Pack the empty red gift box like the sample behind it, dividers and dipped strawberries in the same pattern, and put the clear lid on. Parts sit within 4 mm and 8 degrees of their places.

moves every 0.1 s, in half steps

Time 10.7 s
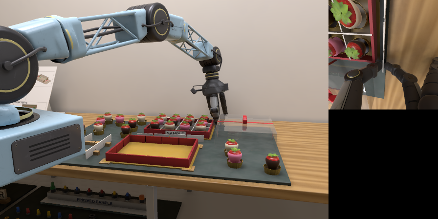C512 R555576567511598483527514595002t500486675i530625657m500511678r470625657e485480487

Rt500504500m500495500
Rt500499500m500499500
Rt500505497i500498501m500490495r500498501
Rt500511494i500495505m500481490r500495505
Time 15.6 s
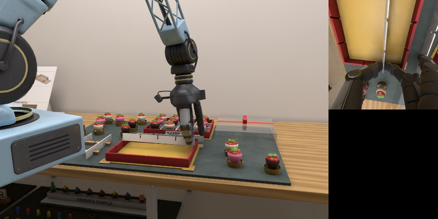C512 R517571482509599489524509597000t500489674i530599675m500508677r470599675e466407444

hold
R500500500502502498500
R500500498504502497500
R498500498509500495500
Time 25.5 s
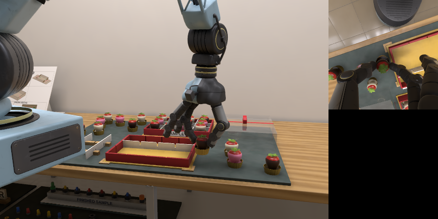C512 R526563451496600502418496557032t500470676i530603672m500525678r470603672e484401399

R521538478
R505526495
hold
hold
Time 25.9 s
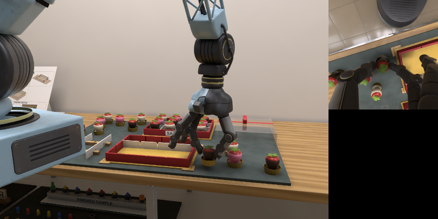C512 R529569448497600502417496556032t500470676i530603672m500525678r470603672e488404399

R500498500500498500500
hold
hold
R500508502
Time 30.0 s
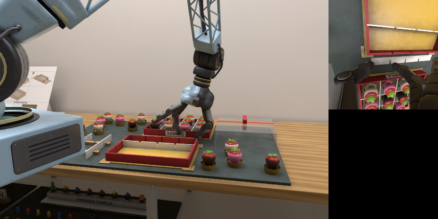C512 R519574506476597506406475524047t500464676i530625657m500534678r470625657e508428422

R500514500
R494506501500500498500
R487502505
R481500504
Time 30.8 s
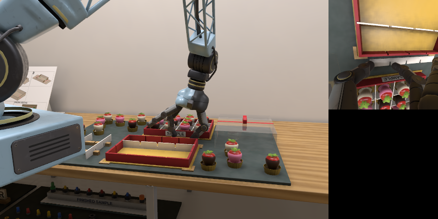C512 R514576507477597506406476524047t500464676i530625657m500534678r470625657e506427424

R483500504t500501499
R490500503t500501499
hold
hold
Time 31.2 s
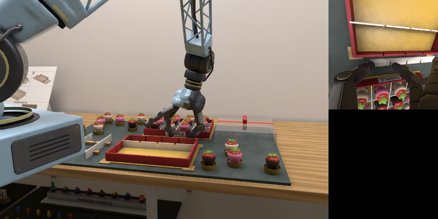C512 R512576508477597506406476524046t500465675i530625657m500534678r470625657e505427425

R485500504
R469500508t500499501
R459500509
R459498509
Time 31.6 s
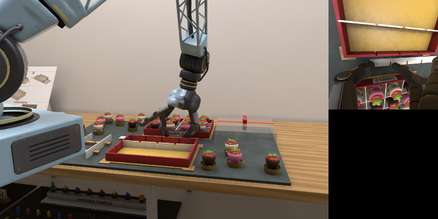C512 R506576509477597506406476524047t500464676i530625657m500534678r470625657e504426427

R461500509
R461500509
R461500507
R461500509
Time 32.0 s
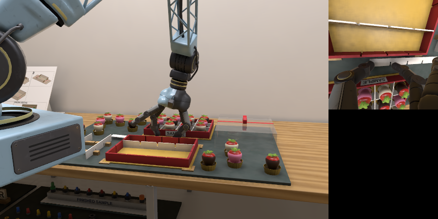C512 R498576511477597506406476524047t500464676i530625657m500534678r470625657e500424430

R461500509
R461500509
R461500509
R461500509t500501499
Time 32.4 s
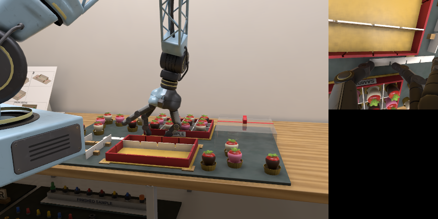C512 R490576513477597506406476524047t500464676i530625657m500534678r470625657e497422433

R461500509
R461500509
R461500509
R461500509
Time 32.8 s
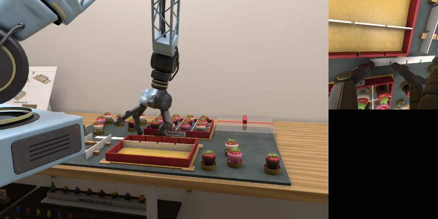C512 R481576516477597506406476524046t500465675i530625657m500534678r470625657e494421436

R463500510
R467500508
R483498504
R498496500
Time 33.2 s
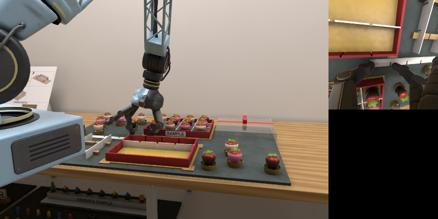C512 R475576517477597506406476524046t500465675i530625657m500534678r470625657e491420439

R506490499
R504484498
R502478500
R500478500
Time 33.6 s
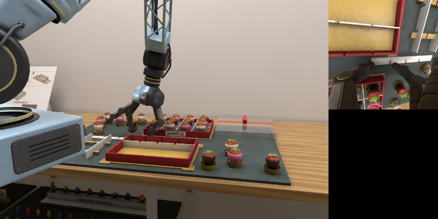C512 R475573517477597507406476524046t500465675i530625657m500534678r470625657e490418437

R500486500
R500494500
hold
hold
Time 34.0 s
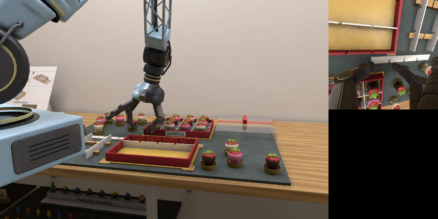C512 R475571517477597506406476524046t500465675i530625657m500534678r470625657e490417436

R494484501500512498500t500501501m500497500
R486468502498526498500t500504501m500494500
R471464505498538496500t500508501m500491500
R461474507497548494500t500510500m500490500
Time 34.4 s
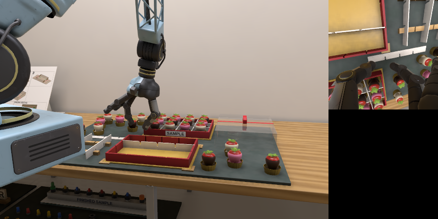C512 R472565518481598510413478543034t500469676i530625657m500527678r470625657e483412435

R454482511497552494500t500512500m500489500
R452488512495552493500t500506500m500494500
R452492510495554493500t500506500m500495500
R452496512495554495500t500503499i500499501m500496499r500499501e433480524
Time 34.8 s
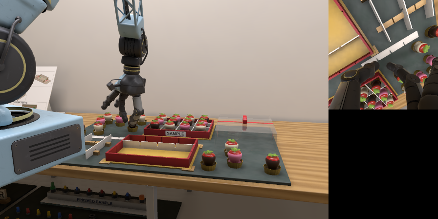C512 R461563521490599513436483575017t500478676i530625657m500518678r470625657e465404441

R450496512495552495500t500505498i500493506m500492497r500494505e449488520
R454500513495552495500t500501500i500500501m500498500r500499500e453494523
R452502512494554497500t500501501m500501501r500501499e455496525
R452506512492554497500t500500501m500503501e456500527
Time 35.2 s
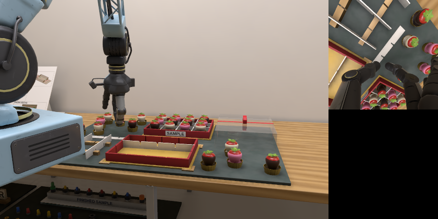C512 R451563523497599511470488595012t500480676i530623658m500516678r470624657e454402446

R454512513492554497500e450504534
R454518513492552499500e441508537
R456526511494550499500e443512541
R465534508494548499500
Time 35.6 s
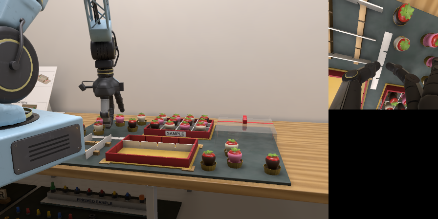C512 R442568526501600506508494599013t500480676i530624657m500517678r470625657e443404454

R477540505496538500500
R487538505496526500500
R496522502498514500500
hold
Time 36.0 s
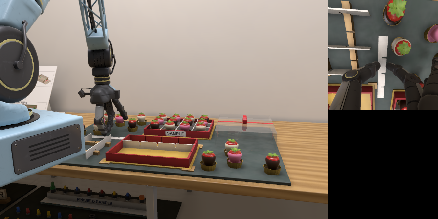C512 R440574527501600503525496597013t500480676i530624657m500517678r470625657e438408461

hold
hold
hold
R498508500
R498514498502498502500
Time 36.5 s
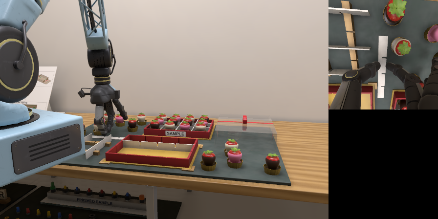C512 R439575527501600504525496597013t500480676i530624657m500517678r470625657e438409462

R498516500
R500512498
hold
R500502500
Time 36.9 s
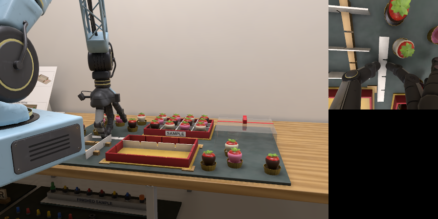C512 R439577527500600504524496597013t500480676i530624657m500517678r470625657e439410463

hold
R500500500
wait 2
R500502500
hold
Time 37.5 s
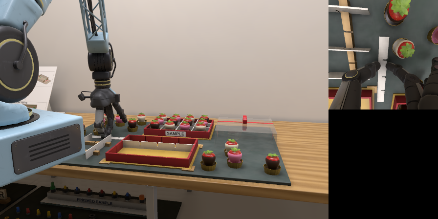C512 R439578527500600504524496597013t500480676i530624657m500517678r470625657e439410463

R500502500
R500502500
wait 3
R500502500
hold
hold
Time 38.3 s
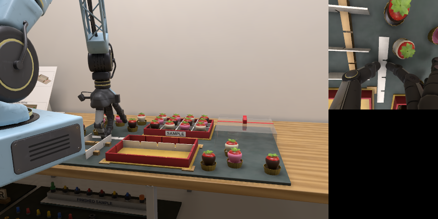C512 R439578527500600504524496597013t500481676i530624657m500517678r470625657e439410463

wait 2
Rt500504500m500497500
Rt500505500m500495500
Rt500506500
Rt500506499m500495500
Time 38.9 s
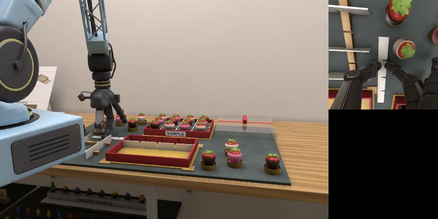C512 R439578527500600504524496597006t500484676i530624657m500513678r470625657e439410463

Rt500506499m500495500
Rt500506500m500499500
Rt500502499m500497498
Rt500504498i500497502m500492496r500497503
Rt500506497i500493506m500487495r500493506
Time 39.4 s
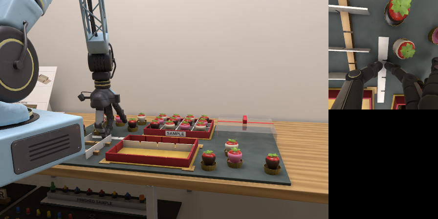C512 R439578527500600504524496597003t500486676i530623658m500513679r470624657e439410463

R500500500t500508496i500492506m500486494r500493506
Ri500492506r500492506
Ri500492506r500492506
R500502500t500508497i500492505r500492506
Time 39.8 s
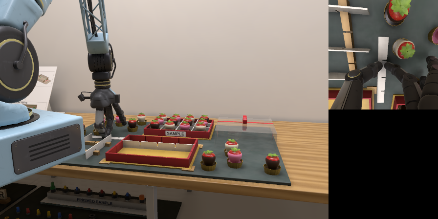C512 R439578527500600504524496597003t500486676i530614665m500512679r470615665e439410463

Ri500492505r500492505
Ri500492505r500492505
Ri500492505r500492505
Ri500492504r500492505
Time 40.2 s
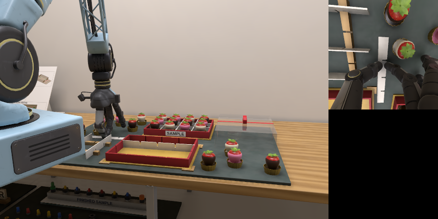C512 R439578527500600504524496597003t500486676i530604671m500512679r470605671e439410464

R502490498500502500500i500492504r500494503
R502470498500506500500i500493504r500497501
R504444497500514500500
R513422492500524500500r500497501
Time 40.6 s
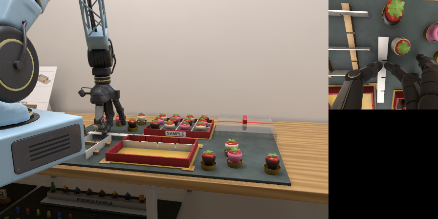C512 R440572526501600504529496596003t500486676i530596676m500512678r470599674e438407459

R528420481500536500500
R546432467500546500500r500496502
R560456457498550500500
R564478453498552500500
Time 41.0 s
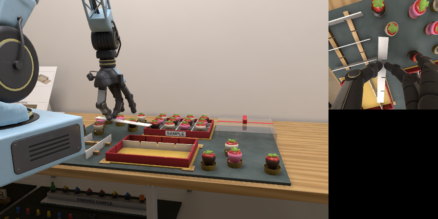C512 R448558520502600504557495582003t500486676i530595677m500512678r470595676e436398447

R568496452498554500500
R568506452500554500500
R569510450500552498500
R568510452498552498500
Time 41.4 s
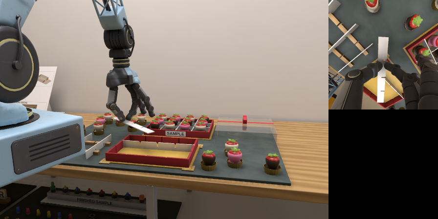C512 R463558509503600503585496553003t500486676i530595677m500512678r470595676e437396443

R566510452498552500500
R566510452500552500500
R568510452500552498500
R566512452498552498500
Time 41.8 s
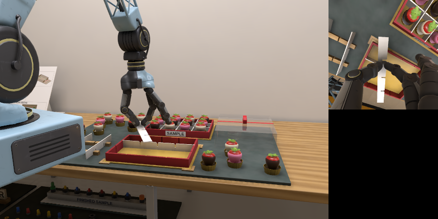C512 R477560499504600502599496517003t500486676i530595677m500512678r470595676e440396442

R564516453498552500500
R562518455500550500500
R553522464500540498500
R533528476500526498500
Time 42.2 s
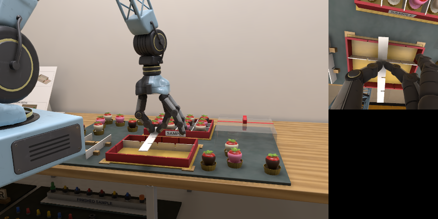C512 R490564489504600500598496481003t500486676i530595677m500512678r470595676e445398444

R515526490498514500500
hold
hold
R498498500500500498500
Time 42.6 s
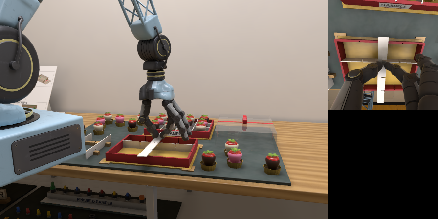C512 R492568488504600499597496475003t500486676i530595677m500512678r470595676e446400446

hold
hold
R502506502502498502500
R503510504504498502500
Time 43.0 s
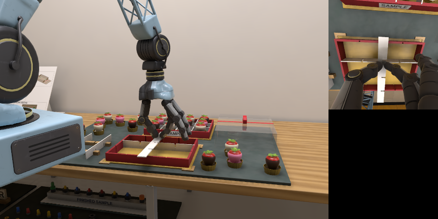C512 R492568488504600499597496475003t500486676i530595677m500512678r470595677e447400446

R504512502
R500510502
R500506500
hold
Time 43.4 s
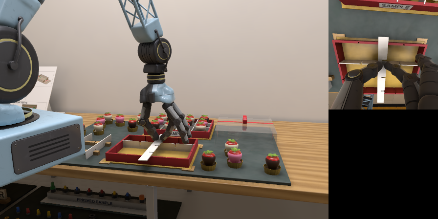C512 R492570489503600501597497476003t500486676i530595677m500512678r470595677e449401447

hold
hold
R500502500t500508497i500500499m500487495
R500504500500500502500t500504498i500508496m500492496r500508496
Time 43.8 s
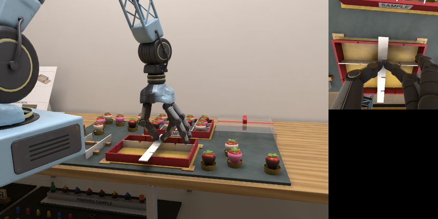C512 R492570489503600501597497475003t500486676i530594676m500512679r470595676e449401447

R500504500t500496499i500517491m500502498r500517491
Rt500491500i500523487m500509500r500528482
Rt500490500i500518488m500511500
R500498500i500513490m500508501r500511492
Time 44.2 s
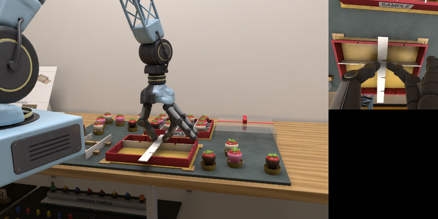C512 R493571489502600500597498475019t500478676i530618663m500520678r470621660e450402447

R500488500500494498500t500496500i500509493r500505496
R498476500500484496500
R498472498499470492500
R498474496499456490500
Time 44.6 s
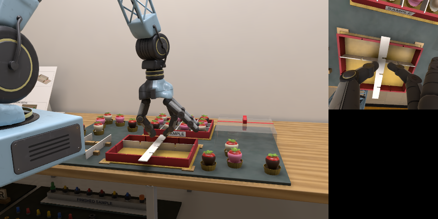C512 R492566488507600501599494491023t500476676i530624658m500522678r470624657e447399444

R499480494499448488500
R499484492500448486500
R497486490502448486500
R497488490503446488500
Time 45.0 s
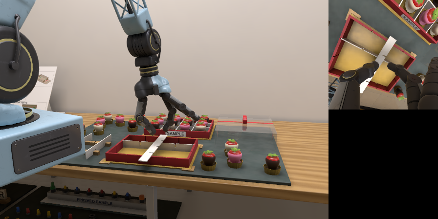C512 R492563487515599506594484530023t500476676i530623658m500522678r470625657e443395439

R499490488505446489500
R499492488507446489500
R498496486507448489500
R500496486507450491500
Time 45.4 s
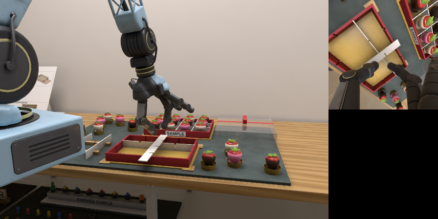C512 R492561484519597518573474563023t500476676i530623658m500522678r470625657e445392431

R499496488507458493500
R501498490507466495500
R499500492506470497500
R501500494506472499500
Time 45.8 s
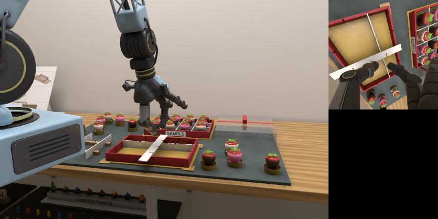C512 R492561482518595527553468579023t500476676i530623658m500522678r470625657e451391423

R501500494506476499500
R499500492506478499500
R499500494506478499500
R501500494506478499500
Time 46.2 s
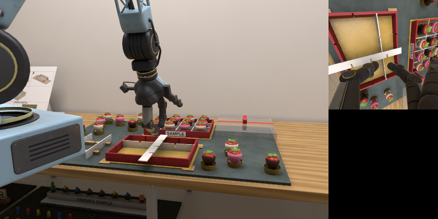C512 R492561481514593533538464585023t500476676i530623658m500522678r470625657e459391415

R501500494506478499500
R501500494506478499500
R501500494506478501500
R501502494506478501500
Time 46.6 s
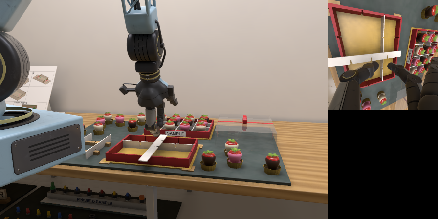C512 R492560480509592539523460589023t500476676i530623658m500522678r470625657e467393407

R501500494506478499500
R498502496506476499500
R500502496506476501500
R503502494506476501500
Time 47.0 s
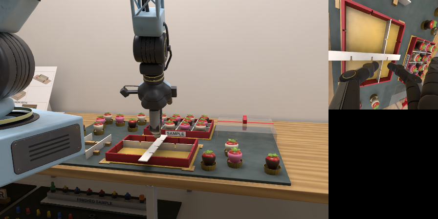C512 R492561479503590543507457590023t500476676i530623658m500522678r470625657e477397396

R503500494506476501500
R499500494508474501500e563538425
R501502492508472501500
R501502492510466501500
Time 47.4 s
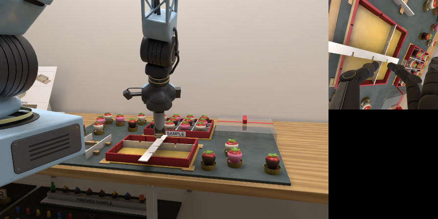C512 R492561478494588547489453587023t500476676i530623658m500522678r470625657e489403382

R503500492510466503500
R505502493510464503500e576582402
R503504492510462503500e569588410
R503504492509460505500e567592415
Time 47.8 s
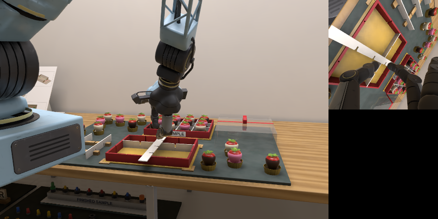C512 R492561476479585549467447578023t500476676i530623658m500522678r470625657e504420361

R503504490509456505500e561596427
R503506492511454507500e555594442
R503508492511452509500e551592462
R503508492509448509500e553596476
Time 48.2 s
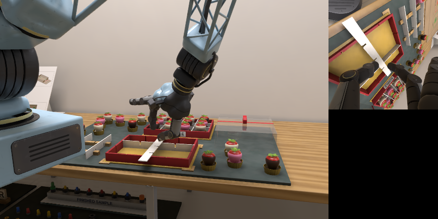C512 R493562474458579544446439558023t500476676i530623658m500522678r470625657e516439348

R503510494509446509500e556602489
R503514494507446511500
R502516496505448511500
R502518500505450511500
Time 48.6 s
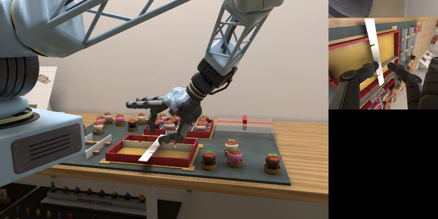C512 R493565472438573528433432530023t500476676i530623658m500522678r470625657e527460348

R500518500503460508500
R500516500501472506500
R500508502500486502500
hold
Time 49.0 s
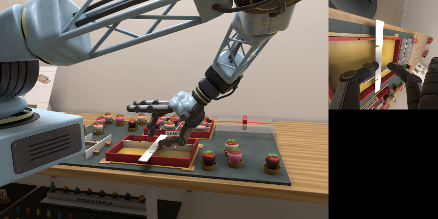C512 R493567472431570518432429517023t500476676i530623658m500522678r470625657e533470354

R500500500498500500500
hold
hold
hold
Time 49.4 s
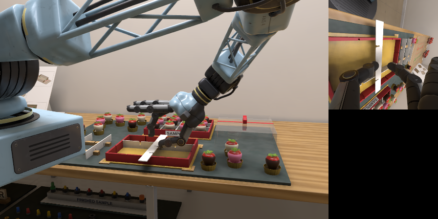C512 R493567472431570518432429517023t500476676i530623658m500522678r470625657e533470355

R500512498
R502524498498500500500
R502528498
R502526500
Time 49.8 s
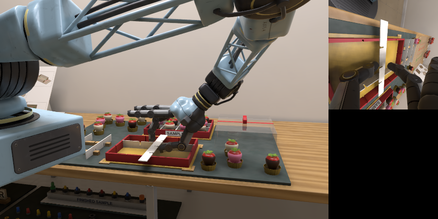C512 R493572472431571517432429518023t500476676i530623658m500522678r470625657e533472356

R500522498
R498518500
R492510503
R485502504
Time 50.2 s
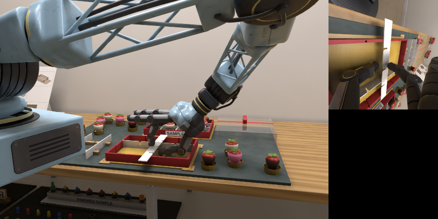C512 R492575472431571517432429518022t500477675i530623658m500522678r470625657e534474357

R481500504
R481500504
R490496503
R496490502
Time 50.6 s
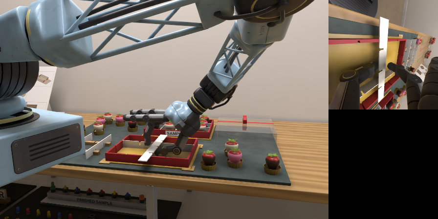C512 R490574473432571517431429518022t500476676i530623658m500522678r470625657e534473358

R500488500
R500490500
R500494500
hold
